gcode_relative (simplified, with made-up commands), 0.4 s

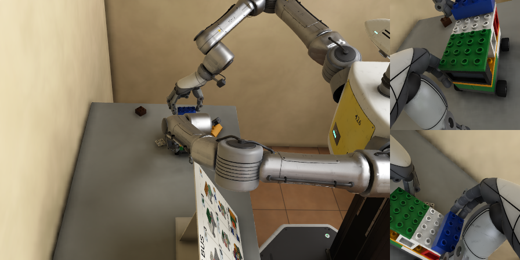R 572 -306 126, -1 0 -100, 100 5 -1, 67, tips 12 9 134, 26 92 135, 7 92 135, -11 43 71. L 583 -166 46, -13 -2 -99, -66 75 7, 75, tips 11 -5 133, 25 -96 135, 7 -96 135, -11 -43 71. Base. Camera 642 878 1076, -7 -75 -66, -100 4 6

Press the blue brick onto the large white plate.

T1 G91 G1 X-20.3 Y-0.2 Z20.1 A0.0 B1.6 C0.0 S67.1
T2 G91 G1 X2.6 Y-1.1 Z4.5 A0.0 B0.0 C0.0 S75.0
T2 M100 (index) 1.1 -0.2 -0.2
